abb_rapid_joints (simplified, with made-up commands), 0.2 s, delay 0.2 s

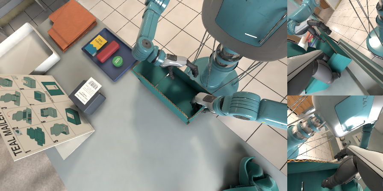R joints 34 25 -38 94 93 -88 -99, 369 -53 852, 3 45 -89, -69 65 30, 81, tips 18 1 125, 21 95 126, 4 100 125. L joints 56 40 -75 108 62 -58 -32, 424 103 819, 20 16 -97, 0 99 16, 4, tips 15 -39 123, 21 -58 124, 4 -58 123. Torso joints 311. Base. Camera 621 91 1463, -10 -32 -94, -71 69 -15
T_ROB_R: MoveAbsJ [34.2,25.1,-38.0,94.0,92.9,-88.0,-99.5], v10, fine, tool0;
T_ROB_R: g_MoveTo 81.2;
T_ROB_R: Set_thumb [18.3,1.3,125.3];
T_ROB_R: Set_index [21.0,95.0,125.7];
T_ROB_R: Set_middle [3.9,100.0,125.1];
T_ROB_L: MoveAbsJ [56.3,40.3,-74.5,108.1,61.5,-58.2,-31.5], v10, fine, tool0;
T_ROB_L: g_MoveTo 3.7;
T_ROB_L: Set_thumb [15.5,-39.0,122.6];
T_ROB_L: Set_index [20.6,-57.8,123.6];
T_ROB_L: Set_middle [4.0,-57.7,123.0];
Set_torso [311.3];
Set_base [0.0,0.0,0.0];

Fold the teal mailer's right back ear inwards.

T_ROB_R: MoveAbsJ [32.2,38.6,-27.8,103.9,99.8,-85.8,-86.6], v400, fine, tool0;
T_ROB_R: g_MoveTo 62.4;
T_ROB_R: Set_thumb [15.3,9.4,124.2];
T_ROB_R: Set_index [21.0,84.7,125.4];
T_ROB_R: Set_middle [3.9,88.1,125.1];
T_ROB_L: MoveAbsJ [56.1,40.2,-74.6,108.0,61.4,-58.1,-31.4], v10, fine, tool0;
T_ROB_L: g_MoveTo 0.0;
T_ROB_L: Set_thumb [22.1,-66.0,108.9];
T_ROB_L: Set_index [19.9,-46.7,119.3];
T_ROB_L: Set_middle [4.4,-50.4,119.7];
Set_base [0.0,0.1,0.0];
